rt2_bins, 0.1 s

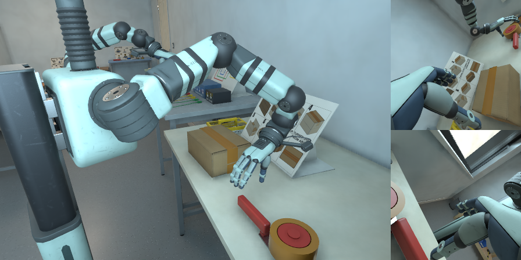R 321 -343 919, -31 3 -95, -95 -3 31, 81, tips 12 -11 103, 18 89 104, 4 89 105, -11 90 102. L 415 138 1136, 15 -21 -97, -54 80 -26, 81, tips 13 10 103, 18 -89 104, 3 -90 105, -11 -91 102. Base. Camera -100 -666 1282, 56 74 -38, 78 -62 -5

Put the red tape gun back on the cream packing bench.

0 126 128 144 128 128 128 0 128 128 128 128 128 128 128 128 128 128 128 128 128 128 128 128 128 128 0 128 128 128 128 128 128 128 128 128 128 128 128 128 128 128
